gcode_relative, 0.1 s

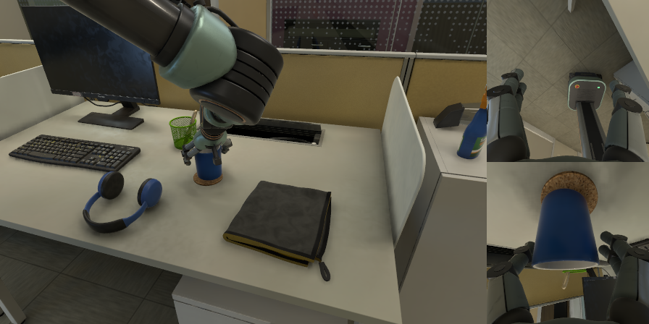R 447 -575 823, 62 -5 -78, 8 100 0, 98, tips 0 -58 146, 12 57 147, -12 57 146. L 544 237 902, 0 0 -100, 0 -100 0, 126, tips 0 75 145, 12 -74 147, -12 -74 147. Camera -318 -329 1272, 77 -37 -52, -45 -89 -3

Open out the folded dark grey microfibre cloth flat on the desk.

T1 G91 G1 X-0.8 Y0.1 Z2.5 A0.0 B0.0 C0.0 S98.2
